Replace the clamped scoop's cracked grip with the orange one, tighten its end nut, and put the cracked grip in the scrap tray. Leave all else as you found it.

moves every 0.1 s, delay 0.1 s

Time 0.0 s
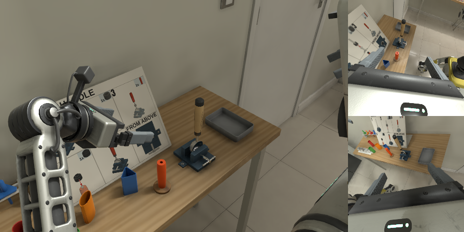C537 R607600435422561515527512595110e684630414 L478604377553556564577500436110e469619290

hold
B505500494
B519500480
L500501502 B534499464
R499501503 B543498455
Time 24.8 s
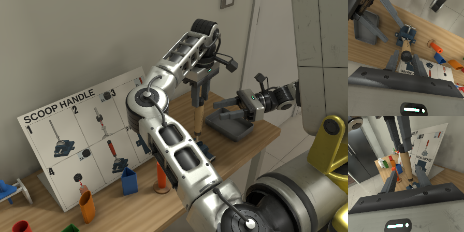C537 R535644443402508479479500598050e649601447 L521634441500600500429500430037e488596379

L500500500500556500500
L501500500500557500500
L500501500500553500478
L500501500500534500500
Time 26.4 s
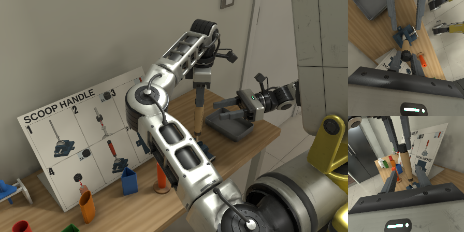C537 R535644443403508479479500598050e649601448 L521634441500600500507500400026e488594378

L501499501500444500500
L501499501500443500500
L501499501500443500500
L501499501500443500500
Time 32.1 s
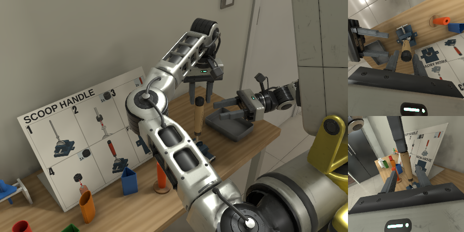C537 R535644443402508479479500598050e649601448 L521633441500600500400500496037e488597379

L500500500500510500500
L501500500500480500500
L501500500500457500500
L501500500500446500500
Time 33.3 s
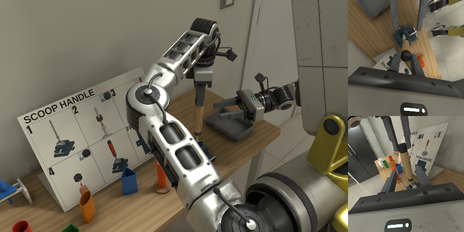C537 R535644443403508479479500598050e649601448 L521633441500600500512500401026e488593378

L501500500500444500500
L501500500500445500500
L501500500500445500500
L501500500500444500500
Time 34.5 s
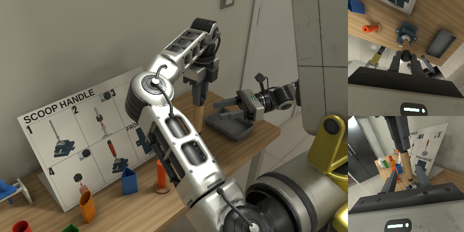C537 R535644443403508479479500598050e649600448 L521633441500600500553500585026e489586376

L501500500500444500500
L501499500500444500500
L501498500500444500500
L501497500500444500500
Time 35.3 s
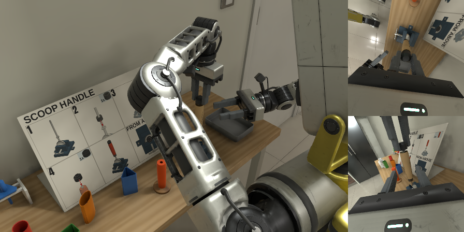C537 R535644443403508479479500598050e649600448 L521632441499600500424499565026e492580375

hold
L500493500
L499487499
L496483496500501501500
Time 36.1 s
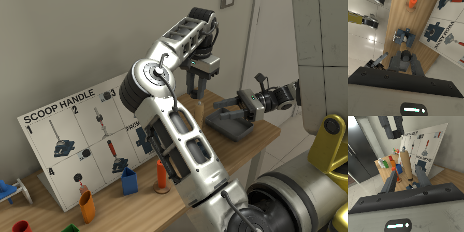C537 R535644443402508479479500598050e649600448 L515625436497600503424495565026e489576370

R499500500 L462500468504503505500
R495500499 L461500466504502505500
R489501498e490497504 L460500466504502506500
R482503496e478493507 L460500466504503506500
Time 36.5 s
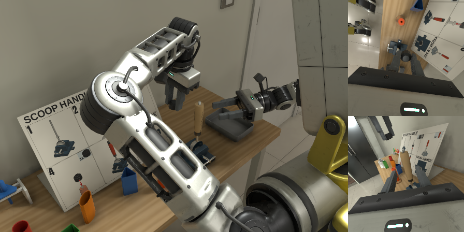C537 R533644443402508479479500598050e648601448 L499625422490599510427486567026e476573353

R477503496e470491508 L461500466504503506500
R475503496500501499500e467491507 L461500466504503505500
R476503495e467489504 L460500466504503505500
R480502496e474493503 L460499467505502506500
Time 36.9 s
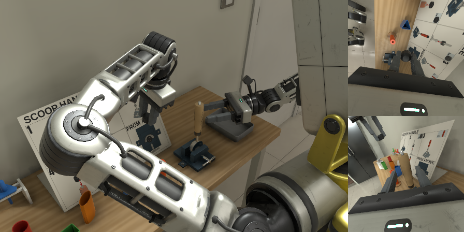C537 R524645441402509480480500598050e636597451 L482625407483597518432475569026e466576333

R486501498e481495501 L461499467505502506500
R493501499 L464499469504503505500
L467500471503502505500
L476500479503501504500
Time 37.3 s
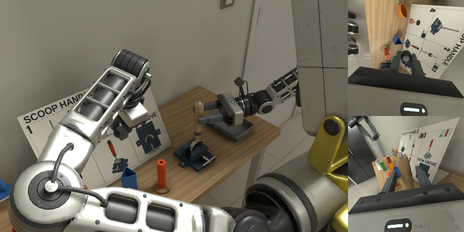C537 R518646440402509480480500598050e628595451 L466625393476594525437465570026e460584313

L485500487
L493499495
L498500499500500501500
L500500500
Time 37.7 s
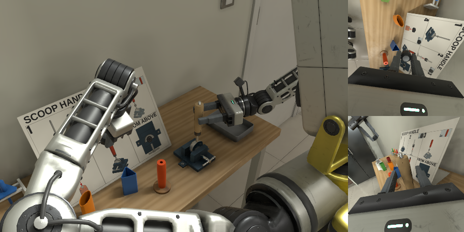C537 R518646440402509480480500598050e628595452 L460624389474592528439462569026e459589305

R500500500500500500465
hold
hold
hold
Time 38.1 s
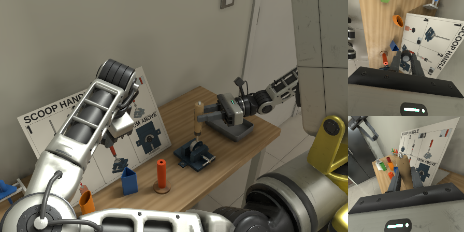C537 R518646440402509480480500598026e628595452 L460624389473592528439461569026e459589305

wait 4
L500501500
hold
hold
hold
R500490500
R500478500
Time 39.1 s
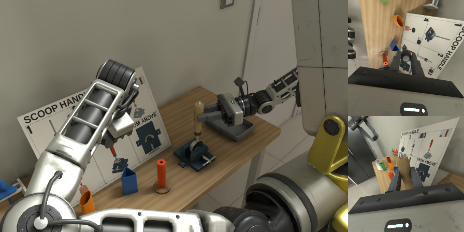C537 R518646440402509480480500598026e628595452 L460625389473592528439461569026e459589305

R500462500
R500451500
R500445500
R500447499
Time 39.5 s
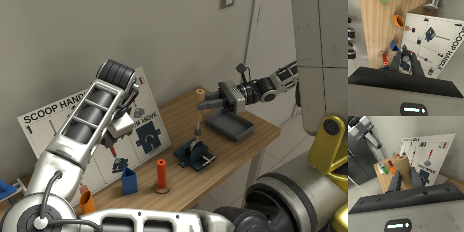C537 R518631440402509480480500598026e632586448 L460625389473592528439461569026e459589305

R500458500e511481488
R500471500e508490493
R500485501e504496497
hold
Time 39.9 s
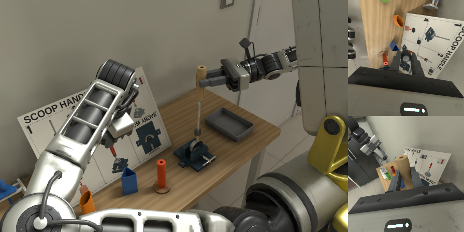C537 R518613440402509480480500598026e637578443 L460625388473592528439461569026e459589304

hold
hold
hold
R501499500
R503498501
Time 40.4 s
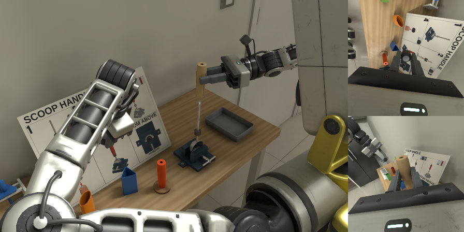C537 R518612440402509480480500598026e637577442 L460625389473592528439461569026e459589304

R505497502500499499500
R507496503501499498500
R508495504501500498500
R511494504500500498500
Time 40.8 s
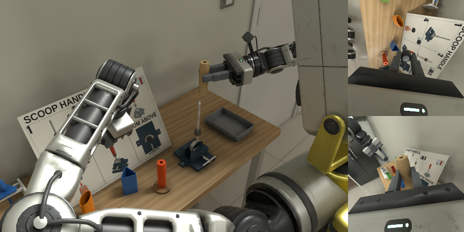C537 R521610441403511479479500598026e638575441 L460625389473592528439461569026e459589304

R514493505500499497500e511492490
R516493505500499496500e512491488
R519492505500499496500e513490486
R523492504500498495500e516489485
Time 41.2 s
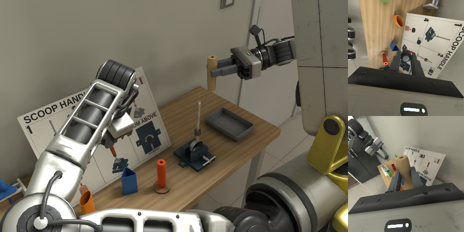C537 R527608443404515479478501598026e643572436 L460625389473592528439461569026e459589304

R527493503500497494500e518490483
R530495503501497493500e520493482
R533497502501497493500e522497483
R535500500501497492500e524500484
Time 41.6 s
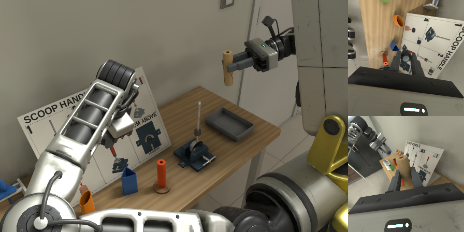C537 R539605445406524475475502597026e651568429 L460625389473592528439461569026e459589304

R537505497501496491500e525505485
R537510496501496490500e526510487
R536515495501497489500e526515489
R535520494501497488500e526519492
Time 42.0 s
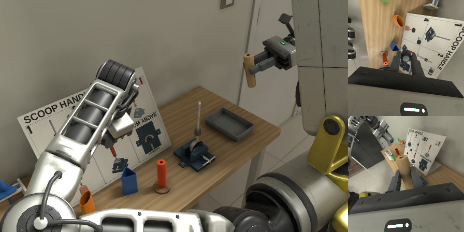C537 R555608444411536471471505596026e662570423 L460625389473592528439461569026e459589304

R532525493501498488500e525523494
R528528493502499488500e523527497
R523529494502500489500e521531500
R518528496501501490500e518535503
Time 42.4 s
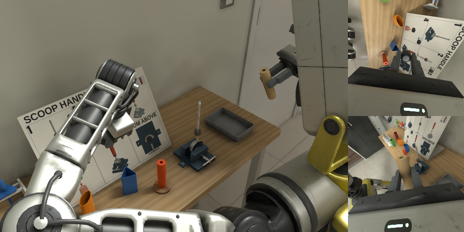C537 R568618441419551471470508595026e673580420 L460625389473592528439461569026e459589304

R514527498501502491500e514540506
R510525499501503492500e512544507
R508524499501503492500e507547509
R506520500501503493500e503546509
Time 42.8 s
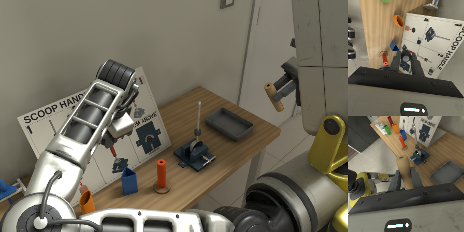C537 R573630440425561474475510596026e679597422 L460625389473592528439461569026e459589304

R504514502501503495500e501536506
R503509502501503497500e498524504
R501508500500502498500e499515502
R500510500500502497500e499506501 Le501497500
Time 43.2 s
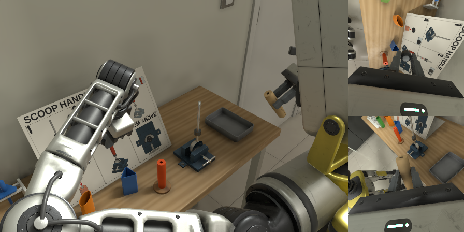C537 R575635440429566478479511597026e679613425 L460625389473592528439461569026e459589304

R501517502500504494500e500502501
R501523506501507492500e497506503 Le501499500
R499526508500509491500e495512508
R496524510500511491500e492518510
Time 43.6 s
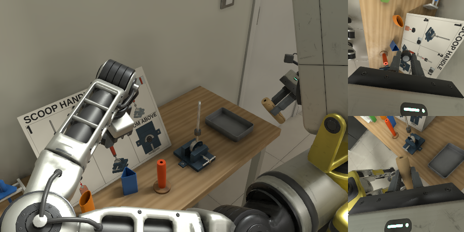C537 R575643442433573483488512599026e679615426 L460625389473592528439461569026e459588304

R494522511499512491500e487519513
R493518513499512492500e484519514
R492513514499511493500e484516514
R492509512499510494500e484512513
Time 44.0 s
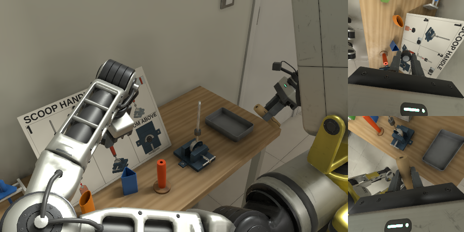C537 R572652447441580492506514599026e674623431 L460625389473592528439461569026e459589304

R492506511499509495500e485509512
R493503510499508496500
R494502508499506497500
R495501505500504498500
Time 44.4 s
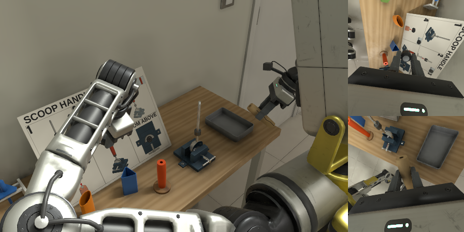C537 R569654452446584498519515597026e667628437 L460625389473592528439461569026e459589304

R497500503500503499500
R499500502
R500500501500501500500
hold
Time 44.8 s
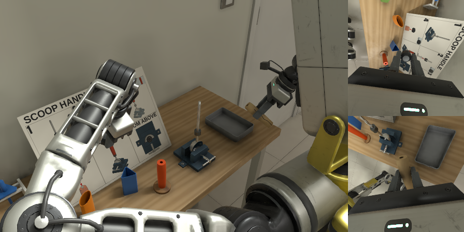C537 R568655453447585500523515596026e664629438 L460625389473592528439461569026e459589304

hold
R498502503500500498500
R496506507499501496500
R492511515498503492500
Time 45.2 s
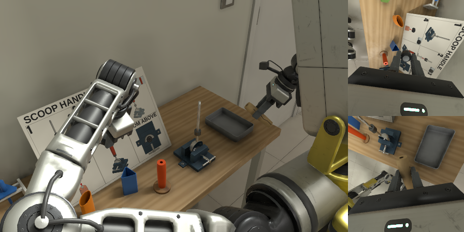C537 R567655454449586500524514596026e664630439 L460625388473592528439461569026e459589304

R489516521498505488500
R487519525498505485500
R486521527498506484500
R486521528498506484500
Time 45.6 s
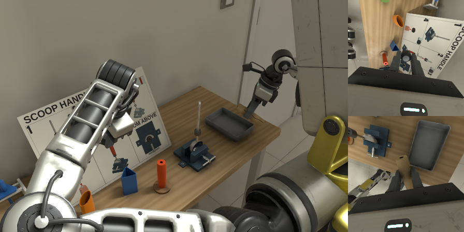C537 R563662463465594499533513594026e650634445 L460625389473592528439461569026e459589304

R486521528499506484500
R485520529499506484500
R486520528498506484500
R487519526498505485500
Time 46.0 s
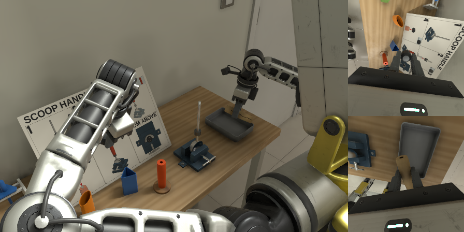C537 R556671475489599498543507590026e631636451 L460625389473592528439461569026e459589304

R488516523499505486500
R492511517499504490500
R495506510500502495500
R498503505500501498500
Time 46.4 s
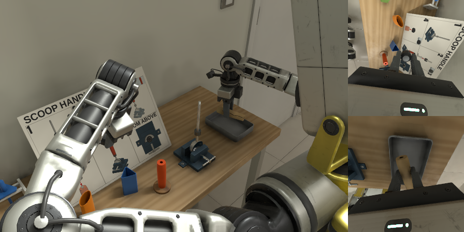C537 R552677483506600496549501587026e613633452 L460625389473592528439461569026e459589304

R499502502
hold
hold
R500500500
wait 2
R500507500
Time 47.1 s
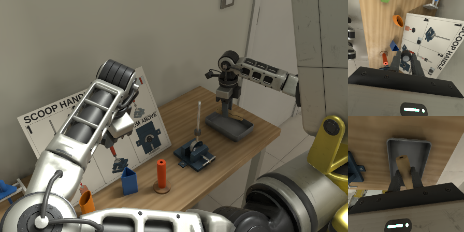C537 R552678484507600496550500587026e610633452 L460625389473592528439461569026e459589304

R501515500500500499500
R501523500
R501526501
R501523500
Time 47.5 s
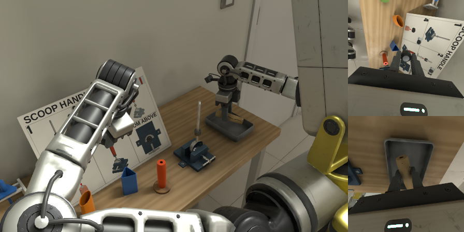C537 R552684484508600496550500587026e610635451 L460625389473592528439461569026e459589304

R501516500500500500517
R500507500
R500502500
hold
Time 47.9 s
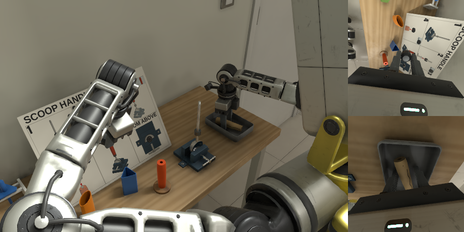C537 R552691484508600495550500587043e610638450 L460625389473592528439461569026e459589304

hold
hold
R500492500
R500484500
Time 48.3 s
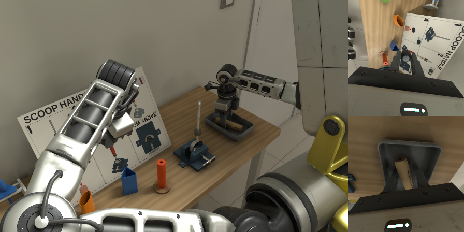C537 R552691484508600495550500587043e610638450 L460625389473592528439461569026e459589304

R500473498
R500467493500499501517
R499468482501497504500
R499474470502496506500e524494503
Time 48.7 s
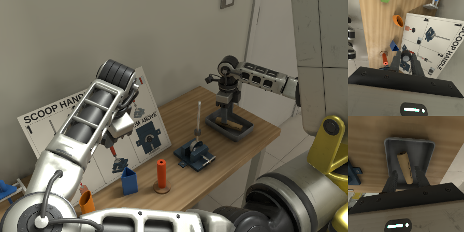C537 R552681483507600496549500587060e611634452 L460625389473592528439461569026e459589304

R499480459503495508500e529496502
R499482451504494509500e530499500
R498483447503494510500
R497483446503494510500
